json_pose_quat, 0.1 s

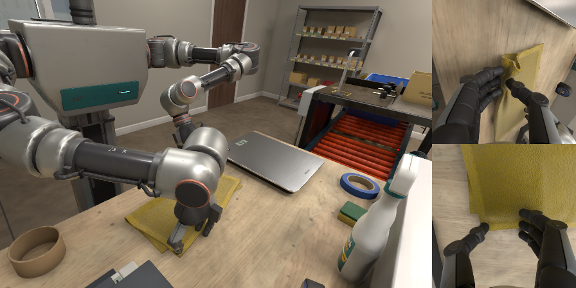R 658 -78 20, -13 0 -99, -17 99 2, 53, tips 0 -36 145, 23 35 147, 0 34 146, -23 34 146. L 489 121 36, 53 3 -85, 85 5 53, 7, tips 0 12 145, 23 -9 146, 0 -13 148, -23 -10 146. Camera 912 -320 445, -56 68 -46, 74 67 8
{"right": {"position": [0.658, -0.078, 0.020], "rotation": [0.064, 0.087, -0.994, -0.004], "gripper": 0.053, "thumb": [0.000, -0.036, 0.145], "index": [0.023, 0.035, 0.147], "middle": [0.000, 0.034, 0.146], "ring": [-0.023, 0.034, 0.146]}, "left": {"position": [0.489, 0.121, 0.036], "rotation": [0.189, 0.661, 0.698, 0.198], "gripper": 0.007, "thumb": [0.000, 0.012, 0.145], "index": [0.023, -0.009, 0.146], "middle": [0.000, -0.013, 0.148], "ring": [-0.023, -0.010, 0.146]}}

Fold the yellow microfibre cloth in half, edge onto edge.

{"right": {"position": [0.658, -0.075, 0.017], "rotation": [0.066, 0.086, -0.994, -0.003], "gripper": 0.044, "thumb": [0.000, -0.031, 0.145], "index": [0.023, 0.030, 0.147], "middle": [0.000, 0.030, 0.146], "ring": [-0.023, 0.029, 0.146]}, "left": {"position": [0.490, 0.121, 0.036], "gripper": 0.000, "thumb": [0.000, 0.009, 0.144], "middle": [0.000, -0.010, 0.147], "ring": [-0.023, -0.009, 0.146]}}
